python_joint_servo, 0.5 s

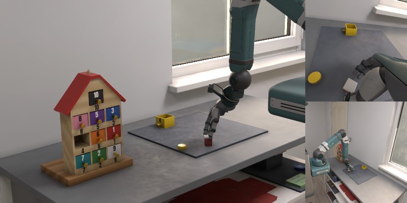R joints -5 48 130 -28 48, 490 75 52, 1 45 -89, 82 -52 -25, 48, tips 15 15 125, 22 78 125, 4 78 125. Torso joints 789. Base. Camera -755 1270 638, 77 -58 -26, -61 -79 -3
arm.servo_j([-0.093, 0.830, 2.269, -0.481, 0.830])
arm.gripper.move(0.048)
arm.move_thumb(0.015, 0.015, 0.125)
arm.move_index(0.022, 0.078, 0.125)
arm.move_middle(0.004, 0.078, 0.125)
torso.move(0.789)
base.move(0.000, 0.000, 0.000)

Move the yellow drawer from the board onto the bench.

arm.servo_j([-0.095, 0.773, 2.291, -0.444, 0.831])
arm.move_index(0.022, 0.079, 0.125)
